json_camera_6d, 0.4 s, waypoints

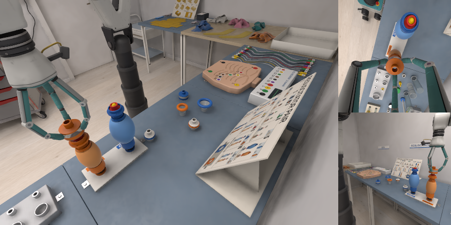R -262 39 424, 6 74 67, 57 52 -63, 47, tips 0 -29 199, 26 15 199, -26 16 199. Base. Camera 540, -6 -74 -67
{"arm": {"position": [-0.262, 0.039, 0.424], "rotation": [0.816, -0.420, 0.396, 0.575, 0.523, -0.629], "gripper": 0.047, "thumb": [0.000, -0.029, 0.199], "index": [0.026, 0.015, 0.199], "middle": [-0.026, 0.016, 0.199]}, "base": [0.000, 0.000, 0.000]}

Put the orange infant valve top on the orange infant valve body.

{"arm": {"position": [-0.260, 0.048, 0.432], "rotation": [0.818, -0.418, 0.395, 0.573, 0.525, -0.630], "gripper": 0.032, "thumb": [0.000, -0.014, 0.196], "index": [0.005, 0.002, 0.192], "middle": [-0.005, 0.004, 0.192]}, "base": [0.000, 0.000, 0.000]}
